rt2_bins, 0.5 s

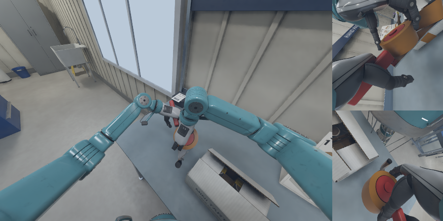R 410 -86 198, 50 -22 -84, -63 57 -53, 96, tips -1 -15 119, 23 101 124, 4 100 125. L 535 -66 188, 40 -40 -83, 32 90 -28, 6, tips 61 -9 117, 18 -28 102, 5 -32 96. Base. Head 0 42. Camera 122 0 620, 74 0 -67, 0 -100 0

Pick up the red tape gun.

0 128 128 128 128 128 128 27 128 128 128 128 128 128 128 128 128 128 128 128 128 128 128 255 132 101 123 127 120 129 128 127 118 128 128 128 128 128
